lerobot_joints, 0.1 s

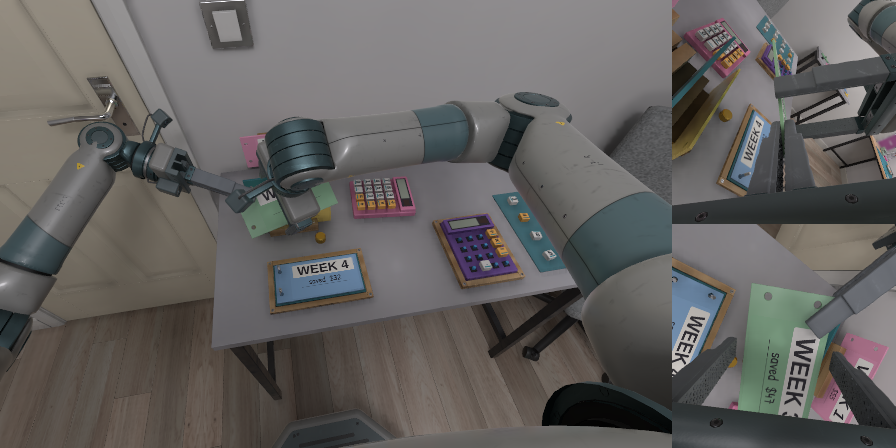R joints 76 20 -84 124 -132 93 -11, 562 24 178, 49 18 -85, 80 29 53, 112. L joints 45 32 -38 86 -64 84 -5, 578 77 188, -28 -89 -35, -50 -18 85, 4. Torso joints 721. Base. Head -10 53. Camera 130 -12 658, 60 -11 -80, -17 -98 0
{"right_j1.pos": 75.6, "right_j2.pos": 20.0, "right_j3.pos": -83.9, "right_j4.pos": 124.1, "right_j5.pos": -132.4, "right_j6.pos": 93.4, "right_j7.pos": -10.7, "right_grip.pos": 88, "left_j1.pos": 44.6, "left_j2.pos": 32.1, "left_j3.pos": -37.8, "left_j4.pos": 86.3, "left_j5.pos": -64.2, "left_j6.pos": 84.4, "left_j7.pos": -5.0, "left_grip.pos": 3, "t1.pos": 721.1, "forward.pos": 0.0, "left.pos": 0.0, "turn_left.pos": 0.0, "pan.pos": -10.1, "tilt.pos": 52.6}

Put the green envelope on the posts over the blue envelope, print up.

{"right_j1.pos": 75.6, "right_j2.pos": 20.0, "right_j3.pos": -83.8, "right_j4.pos": 124.1, "right_j5.pos": -132.3, "right_j6.pos": 93.4, "right_j7.pos": -10.7, "right_grip.pos": 69, "left_j1.pos": 44.6, "left_j2.pos": 32.1, "left_j3.pos": -37.8, "left_j4.pos": 86.3, "left_j5.pos": -64.2, "left_j6.pos": 84.4, "left_j7.pos": -5.1, "left_grip.pos": 0, "t1.pos": 721.1, "forward.pos": 0.0, "left.pos": 0.0, "turn_left.pos": 0.0, "pan.pos": -10.0, "tilt.pos": 52.5}
